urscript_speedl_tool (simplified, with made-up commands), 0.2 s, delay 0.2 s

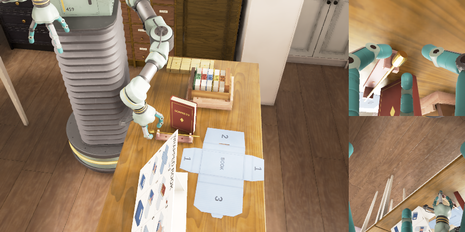R -474 750 1137, 0 100 0, 100 0 4, 142, tips 0 -82 147, 71 41 147, -71 41 147. L -98 1059 947, 22 96 16, -79 8 61, 47, tips 0 31 147, 27 -16 147, -27 -16 146. Base. Camera 1098, 0 72 69, 100 0 0

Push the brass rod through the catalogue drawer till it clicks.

right: speedl(in_tool([0.000, 0.000, 0.000, 0.00, 0.00, 0.00]), a=5)
right: rq_move(0)
right: set_thumb([0.000, 0.000, 0.000])
right: set_index([0.000, 0.000, 0.000])
right: set_middle([0.000, 0.000, 0.000])
left: speedl(in_tool([0.000, 0.000, 0.000, 0.00, 0.00, 0.00]), a=5)
left: rq_move(195)
left: set_thumb([0.000, -0.016, 0.000])
left: set_index([-0.012, 0.011, 0.000])
left: set_middle([0.010, 0.006, 0.000])
set_base([0.000, 0.000, 0.00])
